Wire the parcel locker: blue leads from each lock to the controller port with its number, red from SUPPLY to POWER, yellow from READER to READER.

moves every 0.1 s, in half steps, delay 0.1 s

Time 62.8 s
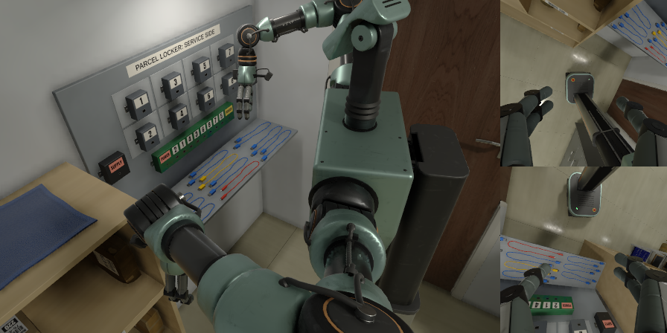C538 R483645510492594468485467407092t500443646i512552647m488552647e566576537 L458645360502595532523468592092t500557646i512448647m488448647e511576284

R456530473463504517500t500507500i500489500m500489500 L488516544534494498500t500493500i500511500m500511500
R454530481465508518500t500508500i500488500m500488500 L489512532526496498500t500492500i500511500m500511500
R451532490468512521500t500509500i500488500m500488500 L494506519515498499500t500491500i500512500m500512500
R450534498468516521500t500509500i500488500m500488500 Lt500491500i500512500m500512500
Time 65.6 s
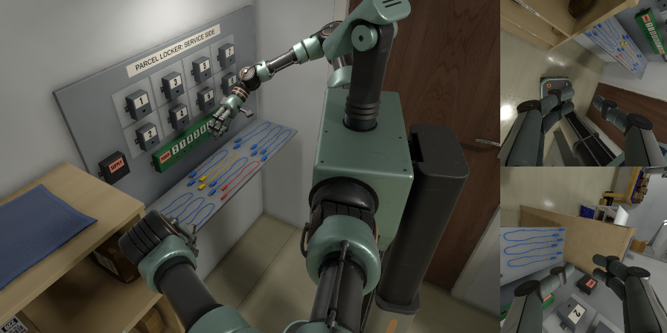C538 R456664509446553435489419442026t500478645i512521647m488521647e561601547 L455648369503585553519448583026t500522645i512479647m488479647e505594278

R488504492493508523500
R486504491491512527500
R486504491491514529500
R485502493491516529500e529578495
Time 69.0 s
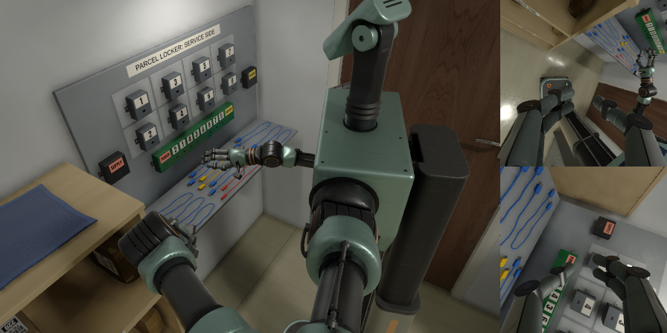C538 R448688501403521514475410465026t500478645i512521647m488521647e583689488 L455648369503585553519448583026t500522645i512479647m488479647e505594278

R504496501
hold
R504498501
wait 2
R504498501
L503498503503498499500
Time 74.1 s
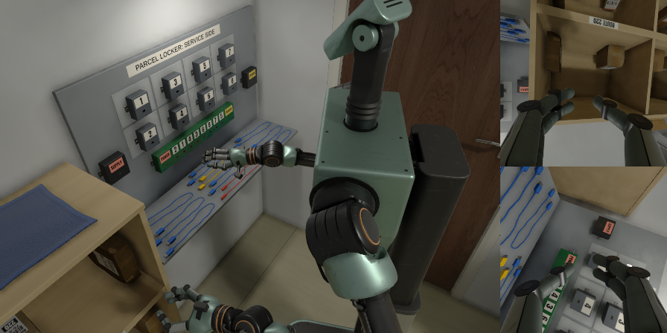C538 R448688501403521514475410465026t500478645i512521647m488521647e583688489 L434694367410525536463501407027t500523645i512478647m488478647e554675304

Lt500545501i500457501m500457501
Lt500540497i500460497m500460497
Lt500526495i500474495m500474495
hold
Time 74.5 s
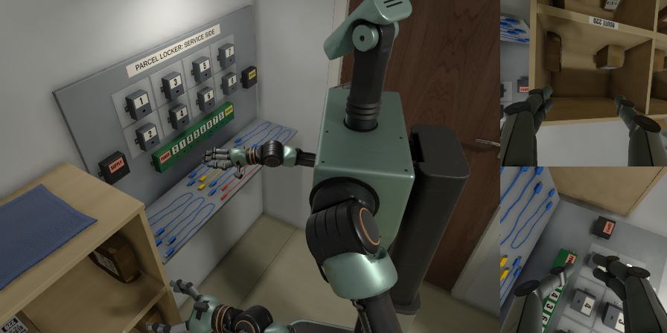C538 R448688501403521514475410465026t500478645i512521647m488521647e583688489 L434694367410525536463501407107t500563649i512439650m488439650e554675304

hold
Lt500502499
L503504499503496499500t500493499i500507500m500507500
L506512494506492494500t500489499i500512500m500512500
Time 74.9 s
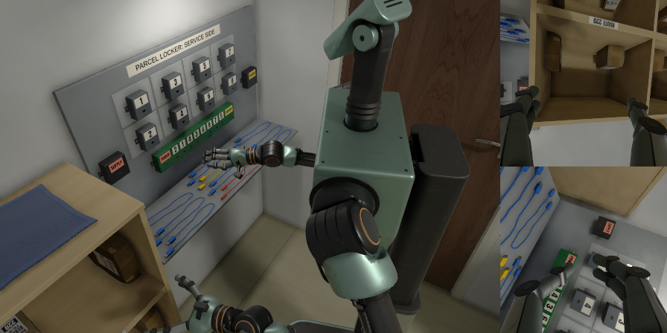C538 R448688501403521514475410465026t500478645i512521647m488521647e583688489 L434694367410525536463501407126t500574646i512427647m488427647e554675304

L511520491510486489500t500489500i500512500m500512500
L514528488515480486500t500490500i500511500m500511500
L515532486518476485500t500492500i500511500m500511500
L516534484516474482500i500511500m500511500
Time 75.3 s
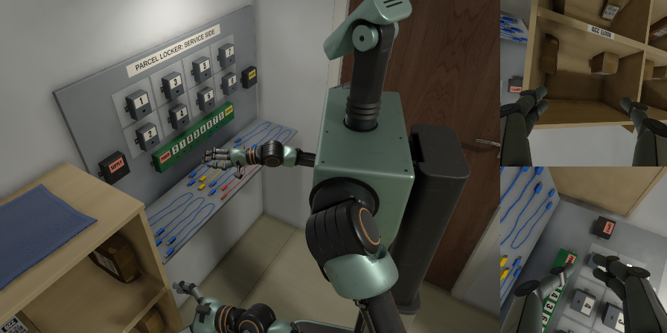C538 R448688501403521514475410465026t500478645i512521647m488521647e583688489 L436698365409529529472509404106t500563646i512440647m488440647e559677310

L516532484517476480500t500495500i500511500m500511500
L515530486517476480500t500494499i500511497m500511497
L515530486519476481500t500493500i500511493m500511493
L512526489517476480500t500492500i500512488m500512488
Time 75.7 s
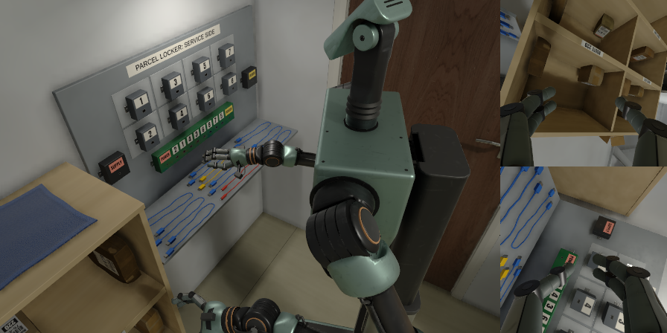C538 R448688501403521514475410465026t500478645i512521647m488521647e583688489 L439705362409538517492524403085t500555646i512453646m488453646e564680320

L512526489517476480500t500491498i500512486m500512486
L511522491517478480500t500491495i500511490m500511490
L511522493518478478500t500491492i500511495m500511495
L508518494518480476500t500490488i500510498m500510498
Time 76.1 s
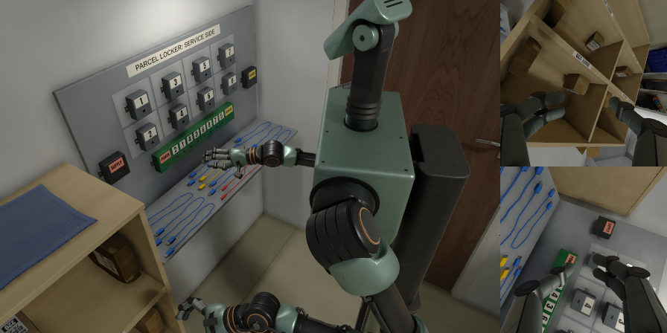C538 R448688501403521514475410465026t500478645i512521647m488521647e583688489 L441711359413549507512535407059t500545644i512469632m488469632e566682327

L508514496516482478500t500488488i500506499m500506499
L505510497512486483500t500490492i500505500m500505500
L504504499508490488500t500492496i500503500m500503500
Lt500494499
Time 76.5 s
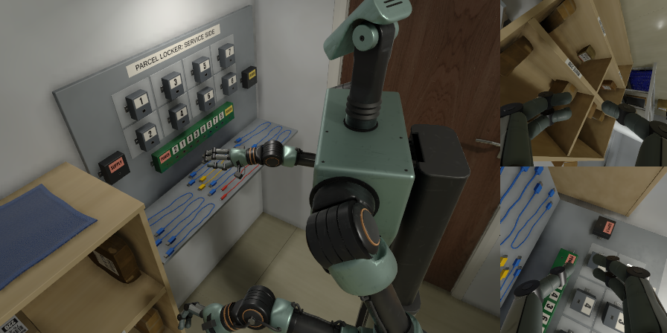C538 R448688501403521514475410465026t500478645i512521647m488521647e583688489 L443715358421561503529542414037t500531631i512477630m488477630e564684331

Lt500495500
Lt500496500
Lt500493498i500503499m500503499
Lt500499500i500501500m500501500
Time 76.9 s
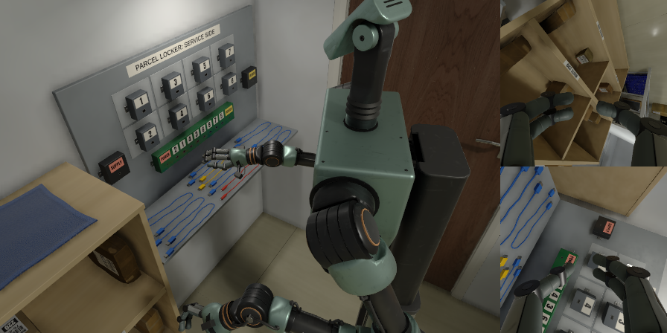C538 R448688501403521514475410465026t500478645i512521647m488521647e583688489 L443715358422563502532542415028t500525630i512479631m488479631e563685331

Lt500495498i500504498m500504498
L499500497t500500501i500499500m500499500
hold
hold
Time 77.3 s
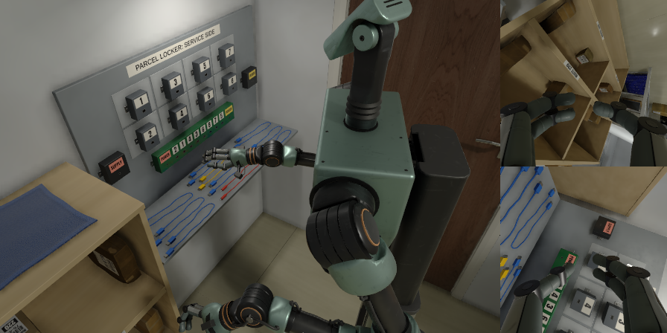C538 R448688501403521514475410465026t500478645i512521647m488521647e583688489 L443715358422563502532542415021t500520628i512482630m488482630e563685331

hold
B500498498
B502492492
B505482483
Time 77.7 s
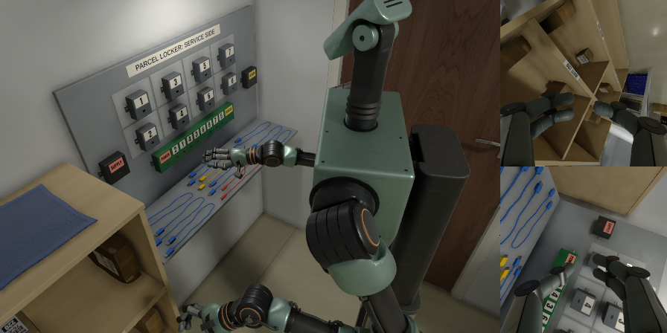C538 R448688501403521514475410465026t500478645i512521647m488521647e583688489 L443715359422563502532542415024t500521630i512480630m488480630e563685331

B507470473
B509459463
B510451456
B512444449
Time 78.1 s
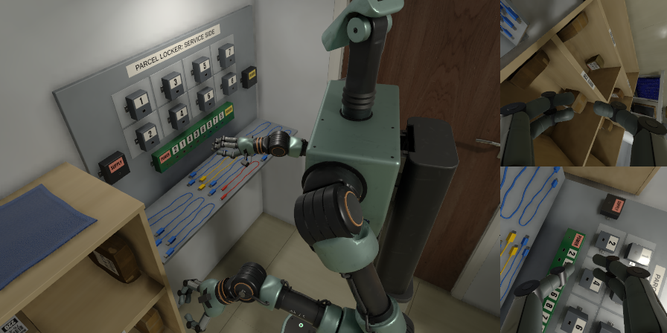C538 R457688523405521522472410467026t500478645i512521647m488521647e589688499 L439715382423563509525542413024t500521630i512480630m488480630e558685342

B512437442
B512434439
B513430435
B513431436
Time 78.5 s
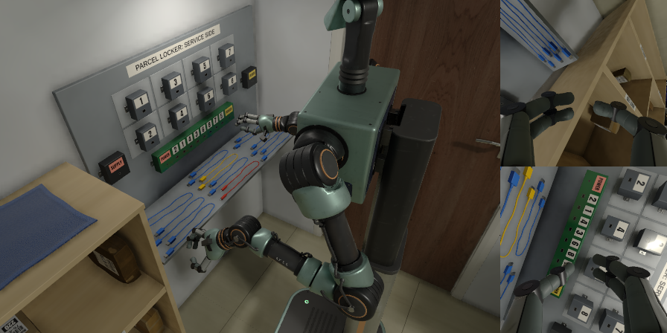C538 R480688565410521538467410472026t500478645i512521647m488521647e605688518 L439715428425563521510542410024t500521630i512480630m488480630e549685368

B513430435
B513434439
B513438442
B511444448
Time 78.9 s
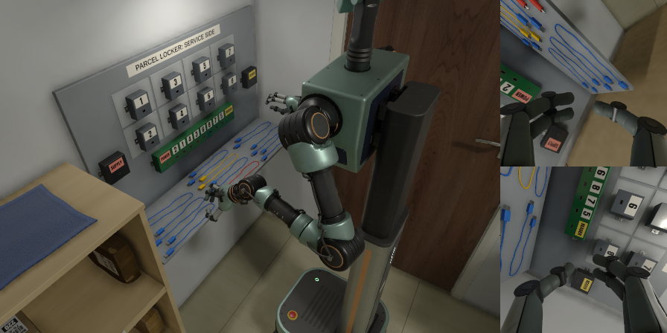C538 R513688606418521553463410479026t500478645i512521647m488521647e627688537 L447715479430563534493542409024t500521630i512480630m488480630e545685399

B509452456
B509459462
B507469471
B505480480
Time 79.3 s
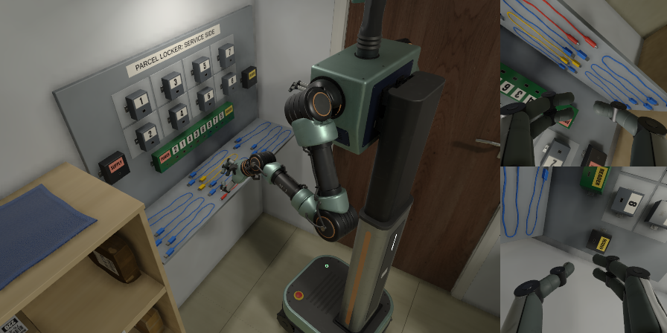C538 R539688630425521563461410483026t500478645i512521647m488521647e645688547 L459715512435563543482542411024t500521630i512480630m488480630e545685422

B502490491
hold
hold
hold
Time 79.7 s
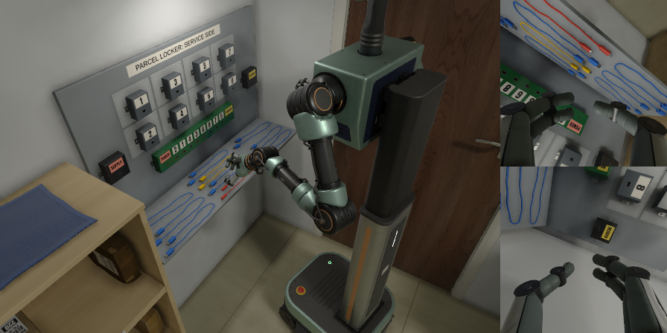C538 R544688634427521565460410484026t500478645i512521647m488521647e650688550 L461715518436563544480542411024t500521630i512480630m488480630e545685428

hold
hold
hold
hold
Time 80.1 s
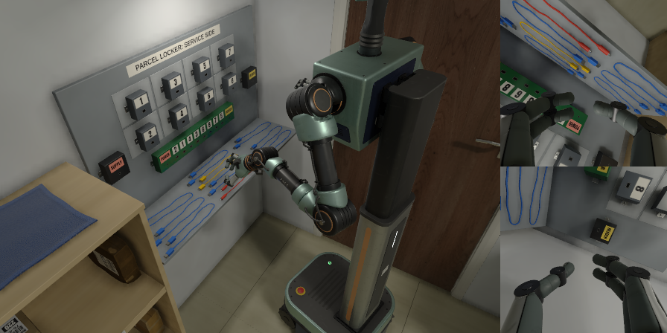C538 R544688634427521565460410484026t500478645i512521647m488521647e650688550 L461715518436563544480542412024t500521630i512480630m488480630e546685428

hold
L499500497501494492500
L500500500503486484500
L499502504503480478500
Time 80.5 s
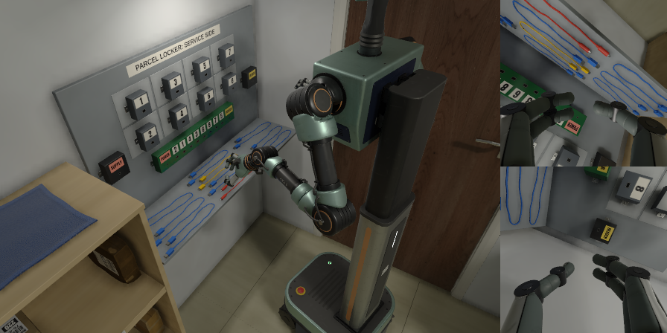C538 R544688634427521565460410484026t500478645i512521647m488521647e650688550 L461715518437565543484543411024t500521630i512480630m488480630e545685429

L498508506500476473500
L498516508497474470500
L496522511497474470500
L497530516497474470500
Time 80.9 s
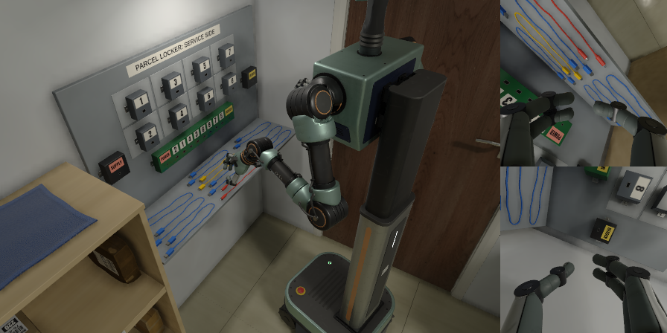C538 R544688634427521565460410484026t500478645i512521647m488521647e650688550 L460718519444576533508544411024t500521630i512480630m488480630e542690438

L496534518495474471500
L496540520495472471500
L495540522495472471500
L495542522495472471500
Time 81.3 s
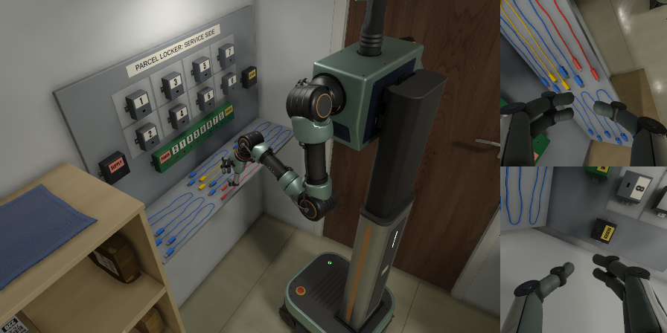C538 R544688634427521565460410484026t500478645i512521647m488521647e650688550 L460726523456588521533537413024t500521630i512480630m488480630e538694452

L497540522492472472500
L498536520492472474500
L496532518492470474500
L495532515491468476500
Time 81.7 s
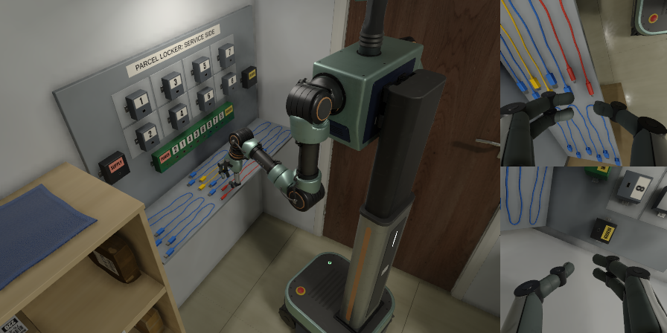C538 R544688634427521565460410484026t500478645i512521647m488521647e650688550 L459734527471595508556524421024t500521630i512480630m488480630e530696464

L494534513490468478500
L495536509490468480500
L492536504489470482500
L492534498490476486500
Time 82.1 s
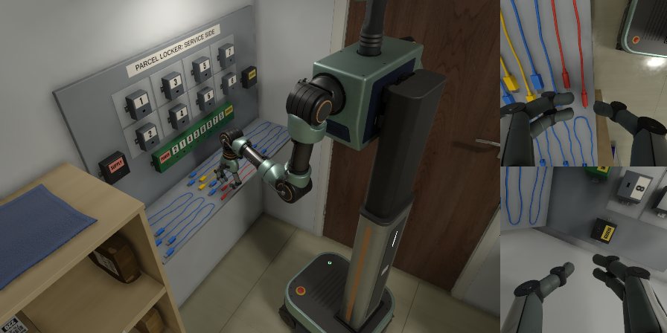C538 R544688634427521565460410484026t500478645i512521647m488521647e650688550 L458742530486599496575508435024t500521630i512480630m488480630e521695474

L492532493493484489500
L494524492497492495500
L496514492501496498500
L499506496500498500500
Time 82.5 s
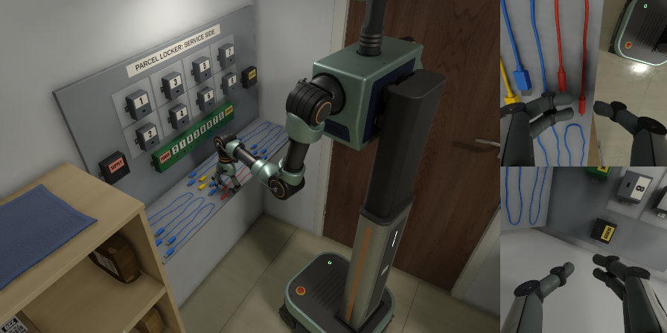C538 R544688634427521565460410484026t500478645i512521647m488521647e650688550 L457748529493599490582500443024t500521630i512480630m488480630e515694476

L501502498
hold
hold
hold
hold
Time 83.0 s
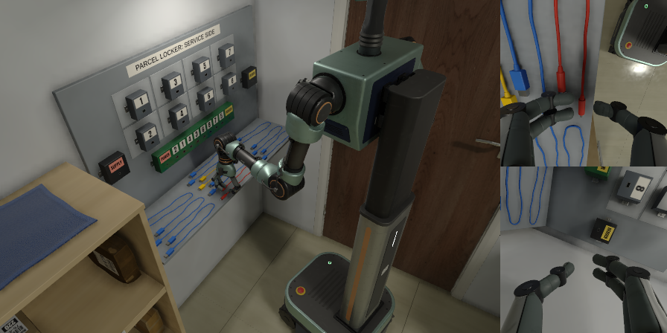C538 R544688634427521565460410484026t500478645i512521647m488521647e650688550 L457749528493599490582500443024t500521630i512480630m488480630e515694476

hold
L503498499
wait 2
L501498496
hold
L501498498
L499500497t500495500i500504501m500504501
L496502494503500497500
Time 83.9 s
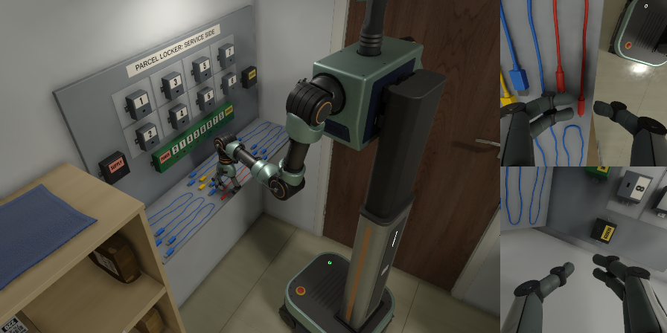C538 R544688634427521565460410484026t500478645i512521647m488521647e650688550 L457749528493599490582500443024t500521630i512480630m488480630e515694476

L493504489508500496500t500495500i500505500m500505500
L490506484508500494500t500497500i500505500m500505500
L489510482508500494500t500497500i500505500m500505500
L487510481510500495500i500505500m500505500
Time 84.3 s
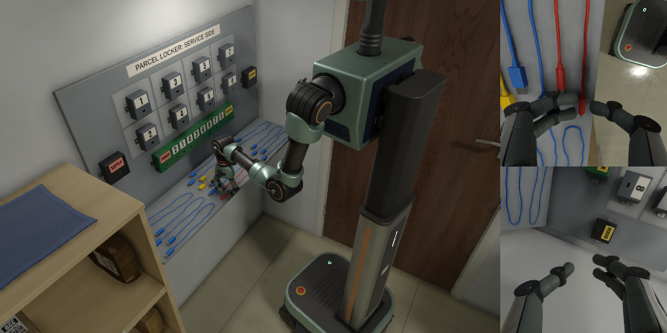C538 R544688634427521565460410484026t500478645i512521647m488521647e650688550 L456750527496600494582500443014t500516630i512485631m488485631e513694473

L490508484508498494500t500497500
L491504489508498496500t500501500i500501500m500501500
L496506494505500497500t500496497i500504498m500504498
L499510496t500498500i500501500m500501500
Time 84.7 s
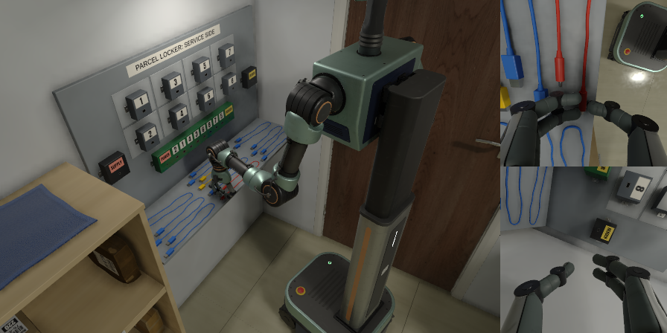C538 R544688634427521565460410484026t500478645i512521647m488521647e650688550 L453752524499600499583500444007t500514630i512489631m488489631e509694467

L501510498t500495498i500504498m500504498
L501508498t500499501i500499501m500499501
L498508493
L489508484t500500501
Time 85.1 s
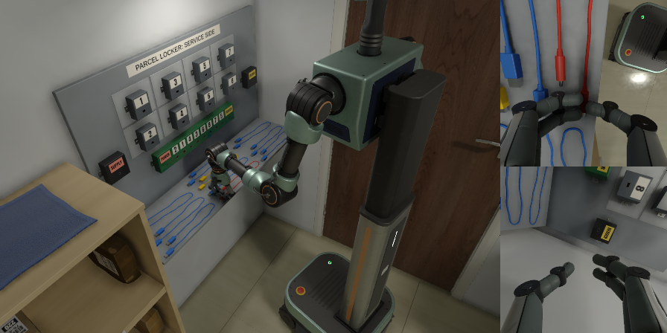C538 R544688634427521565460410484026t500478645i512521647m488521647e650688550 L453753524500600500582501443003t500511629i512491630m488491630e508693467

L481508475
L476504471t500499501
L475500473
L477500474t500498500
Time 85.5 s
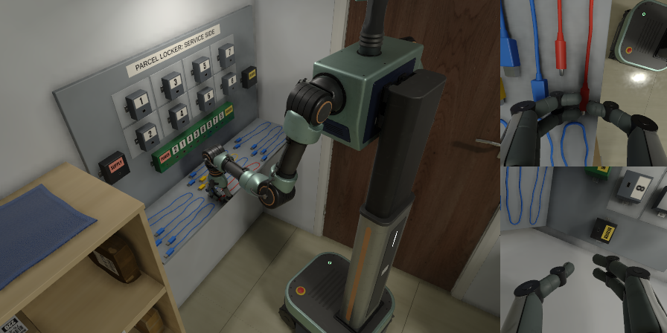C538 R544688634427521565460410484026t500478645i512521647m488521647e650688550 L449754521500600500582500443006t500512630i512489631m488489631e505693464

L483496480t500502500i500498500m500498500
L492490487i500497500
L501482498497500501500t500509499i500491500m500491499
L508476507492500506500t500509499i500491499
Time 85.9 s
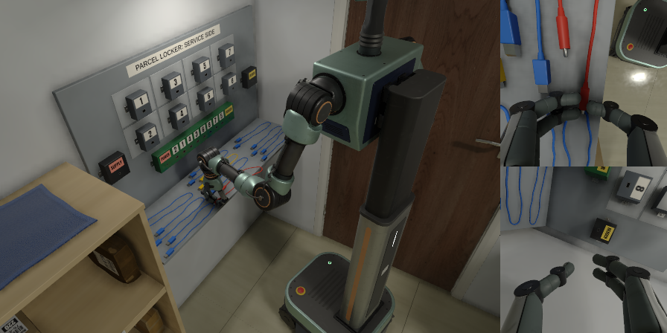C538 R544688634427521565460410484026t500478645i512521647m488521647e650688550 L446753517500600500582500443008t500513630i512488631m488488631e502692460

L510472514487500508500i500493500
L512474514486500510500t500503500i500497500
L510478509489500509500
hold
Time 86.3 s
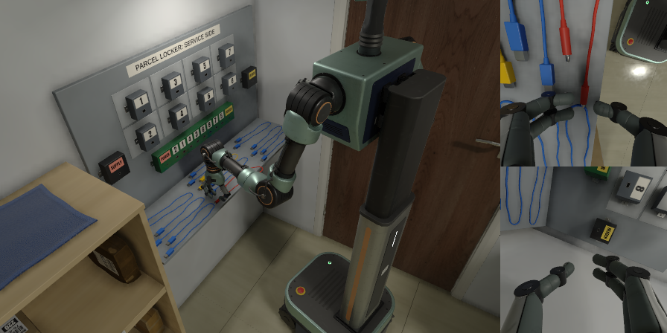C538 R544688634427521565460410484026t500478645i512521647m488521647e650688550 L447749519495600493582500443024t500521629i512480631m488480630e505693465

hold
L501498498
hold
hold
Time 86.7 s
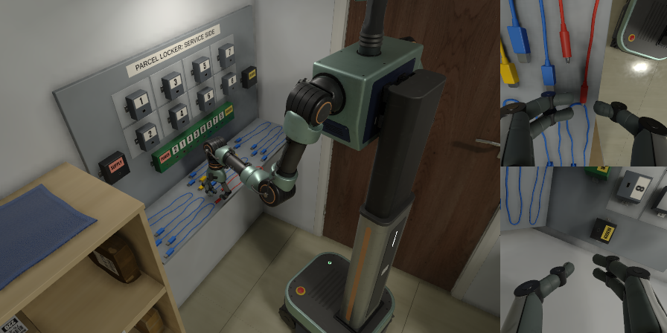C538 R544688634427521565460410484026t500478645i512521647m488521647e650688550 L448747519493599490582500443025t500522629i512480631m488480630e507693467

hold
L506518502500504500500
L509534505500508500500t500498500
L508538502500508500500i500501500m500501500
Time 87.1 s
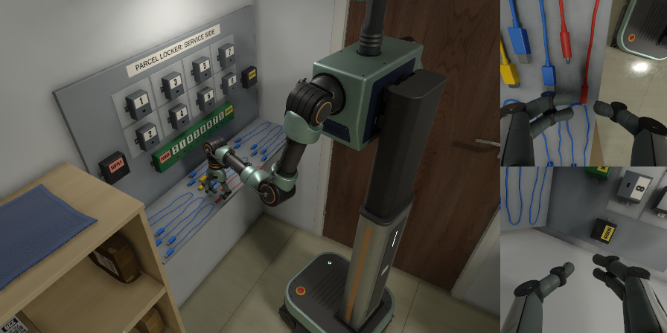C538 R544688634427521565460410484026t500478645i512521647m488521647e650688550 L448748519493599490582500443025t500522629i512480631m488480630e507693468

L502528501t500496500i500504500m500504500
L503520499t500497499i500502499m500502499
L501510498t500491496i500507497m500507497
Lt500484491i500512494m500512494
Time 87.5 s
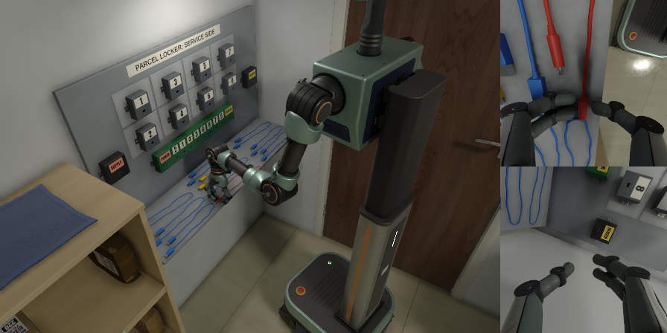C538 R544688634427521565460410484026t500478645i512521647m488521647e650688550 L449755520492599490580500440019t500518629i512482630m488482630e509694469

Lt500482489i500514493m500514493
Lt500488493i500510495m500510495
Lt500486491i500513494m500513494
hold
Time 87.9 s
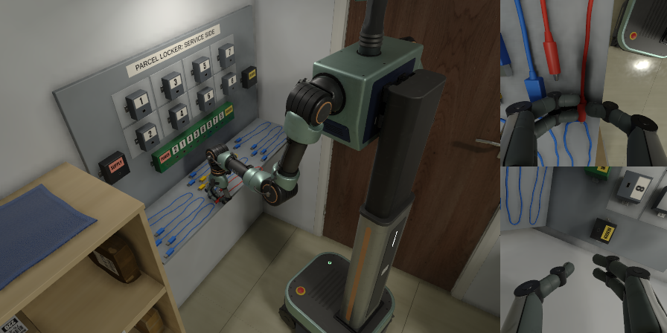C538 R544688634427521565460410484026t500478645i512521647m488521647e650688550 L449755520493599490580500440006t500511626i512487628m488487628e509694469

L502494501t500484490i500515493m500516493
L502484501t500483489i500515492m500516492
L503472499t500482487i500516491m500517491
L506464494
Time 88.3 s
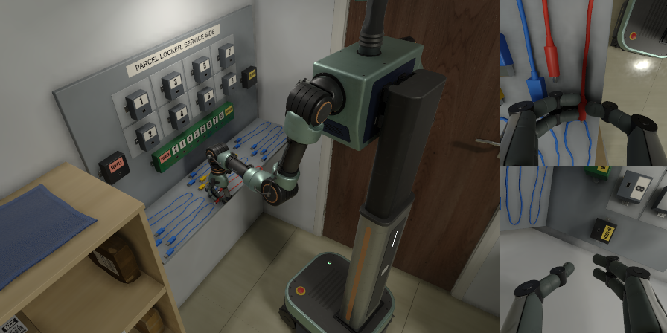C538 R544688634427521565460410484026t500478645i512521647m488521647e650688550 L449754520492599490580500440005t500510628i512488629m488487629e509694469

L506468494
L504482495
hold
hold
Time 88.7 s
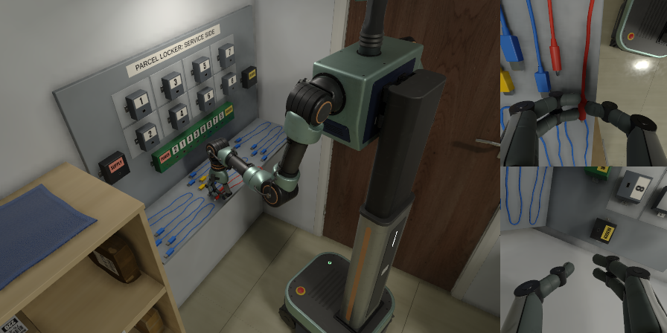C538 R544688634427521565460410484026t500478645i512521647m488521647e650688550 L450749519492599491580500440005t500510628i512489630m488487630e509694467

hold
hold
R509494471499496504500 L494480498497508501500
R514492450499494508500 L485460501497518503500
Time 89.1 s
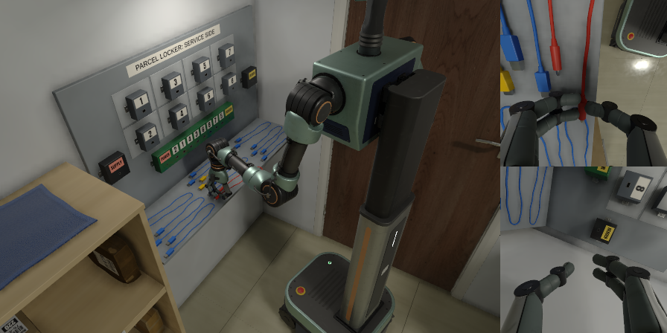C538 R544688634427521565460410484026t500478645i512521647m488521647e650688550 L450749519493599490580500440005t500510628i512489630m488487630e509694467

R512494456 L468446507496530505500
R506496481499498504500 L456446511494536504500
L444444516492538506500
L439446520492538506500
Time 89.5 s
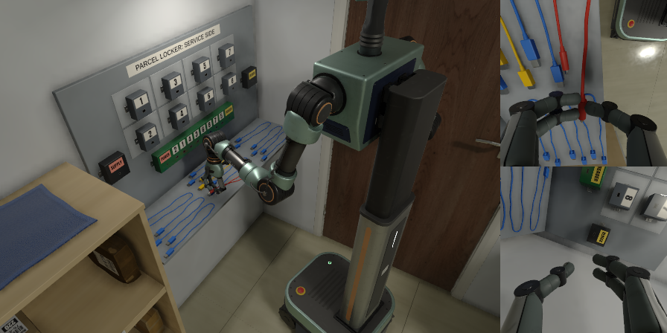C538 R546687627424519563464408484026t500478645i512521647m488521647e654686544 L444740520488599489567500426005t500510628i512489630m488487630e505692470

L439448518494540506500
L443454515496538507500
L449462509498540506500
L456470507501540503500
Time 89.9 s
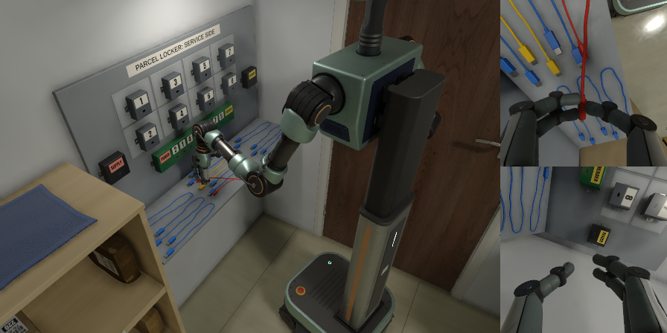C538 R546688627424519562464408484026t500478645i512521647m488521647e654686545 L431729525481597489545499411005t500510628i512489630m488487630e496689475

R501498498 L461478502502540501500
L465478503502538501500
L463480503502540501500
L460478506499540502500
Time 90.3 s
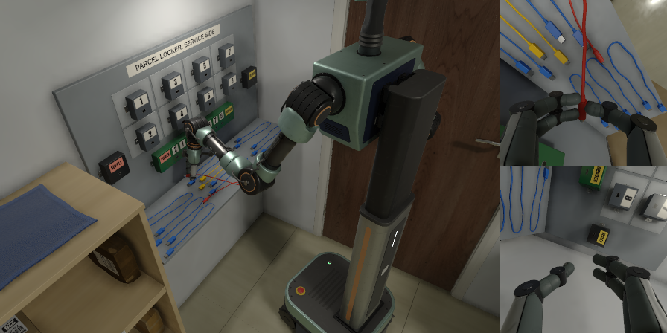C538 R546687627424519562464408484026t500478645i512521647m488521647e654686545 L422724526477597495518500402005t500510628i512489630m488487630e490686474

L456476505496540505500
L460476500494538506500
L482478486492538506500
L512484470488536505500t500481485i500516490m500517490
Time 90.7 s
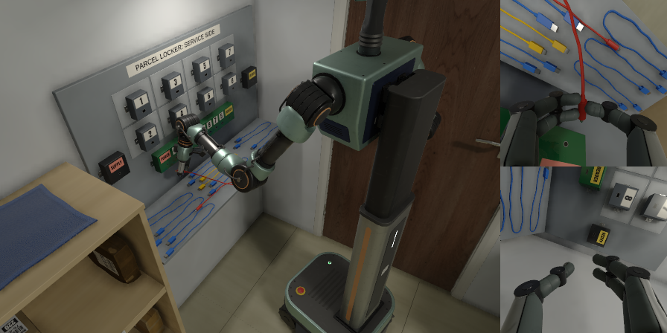C538 R545687627424519562464408484026t500478645i512521647m488521647e654686545 L413720527474597500490497401005t500510628i512489630m488487630e484682474

L536486459484536503500
L548488457484536503500
L549490459483538501500
L539492471483536501500
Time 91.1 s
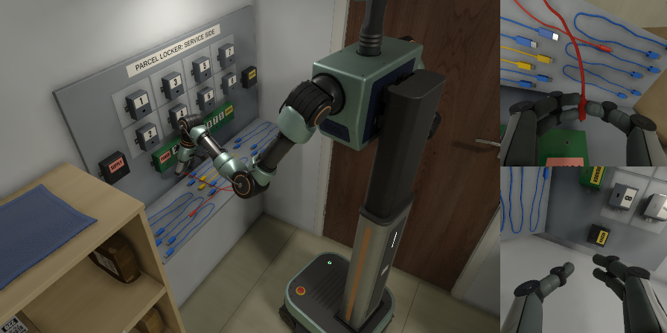C538 R546687627424519562464408484026t500478645i512521647m488521647e654686545 L418717520472596498465488407005t500510628i512488630m488487630e487684466

L500494500487528500500
L462498527492518499500
L448498538494510498500
L456498532
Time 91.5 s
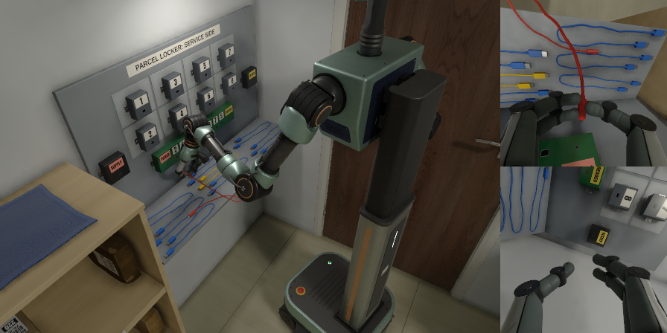C538 R546687627424519562464408484026t500478645i512521647m488521647e654686545 L419717519470595495446479418005t500510628i512488630m488487630e487685467

L467498523500502500500
L478496516
L484496510
L489496509
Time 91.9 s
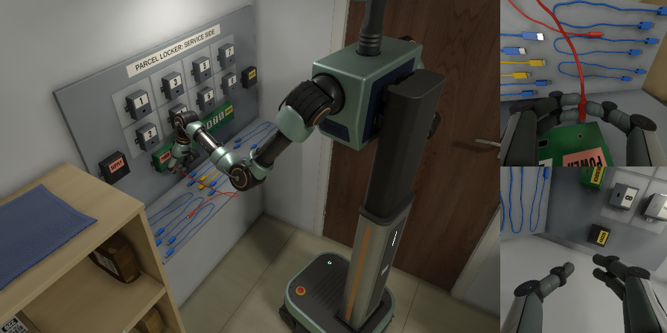C538 R545687627424519562464408484026t500478645i512521647m488521647e654686545 L411717525471596494444479420005t500510628i512488630m488487630e483682475

L494498504
hold
hold
hold
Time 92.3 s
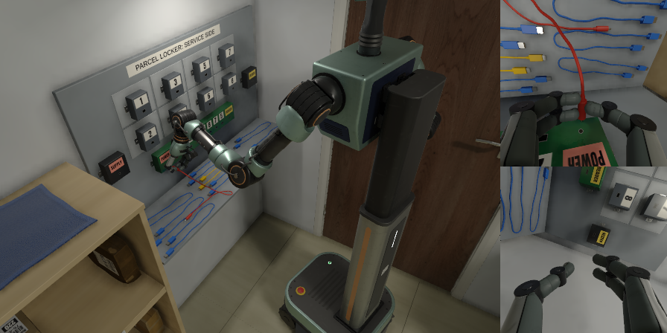C538 R545687627424519562464408484026t500478645i512521647m488521647e654686545 L409717526471596495444479420005t500510628i512488630m488487630e483681477

hold
hold
L495498503499500497500
L489496509497498495500
